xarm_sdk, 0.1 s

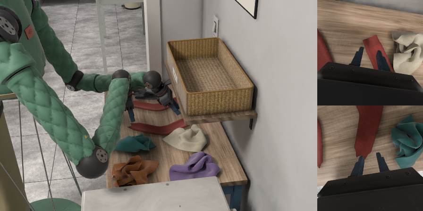R 532 28 861, 17 0 -99, 1 -100 1, 36. L 758 70 850, 56 -6 -83, -12 -99 -1, 38. Base. Camera 495 -1550 1871, 9 85 -52, 99 -12 -3
right.set_servo_cartesian([531.7, 28.1, 861.4, 179.7, -9.7, 0.9])
right.set_gripper_position(281)
left.set_servo_cartesian([757.7, 70.2, 850.0, -179.1, -34.4, -7.7])
left.set_gripper_position(296)
base.move(0.0, 0.0, 0.0)

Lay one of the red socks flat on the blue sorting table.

right.set_servo_cartesian([531.8, 27.9, 861.2, 179.7, -9.6, 0.9])
left.set_servo_cartesian([758.1, 70.6, 850.0, -179.2, -34.3, -7.8])
